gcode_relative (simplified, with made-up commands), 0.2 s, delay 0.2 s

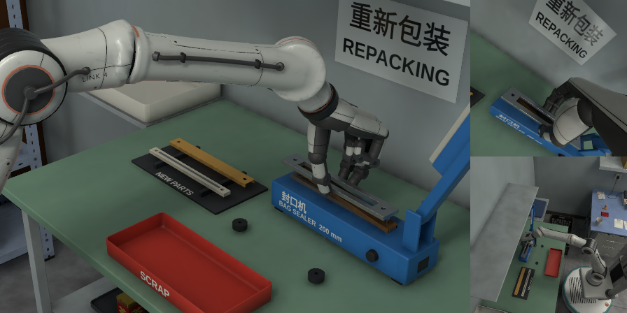R 719 -276 110, 1 -1 -100, 96 -26 1, 35, tips 21 38 177, 33 95 178, 8 94 178, -14 60 79, -31 59 72. Base. Camera -336 -787 791, 72 50 -48, 57 -82 0

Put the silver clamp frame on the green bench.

G91 G1 X-39.2 Y17.7 Z-2.3 A-0.5 B0.3 C0.2 S20.2
